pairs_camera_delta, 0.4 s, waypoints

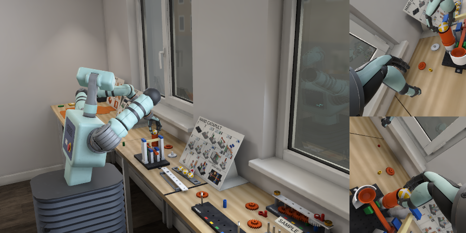R -122 90 2056, 3 96 27, 74 -20 64, 27, tips 13 18 104, 18 58 105, 3 58 105. L -207 0 2223, 3 96 27, -100 2 5, 57, tips 12 -5 105, 18 -74 105, 3 -74 105. Base. Camera 816, -3 -96 -27

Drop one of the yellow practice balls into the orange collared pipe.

R: position x=+0 y=+1 z=+0 grip=-1 thumb thumb_x=+0 thumb_y=-1 thumb_z=+0 index index_x=+0 index_y=+1 index_z=+0 middle middle_x=+0 middle_y=+1 middle_z=+0 | L: position x=+0 y=+0 z=+0 thumb thumb_x=+0 thumb_y=+0 thumb_z=+0 index index_x=+0 index_y=+0 index_z=+0 middle middle_x=+0 middle_y=+0 middle_z=+0 | base forward=+0 left=-1 turn_left=+0.0
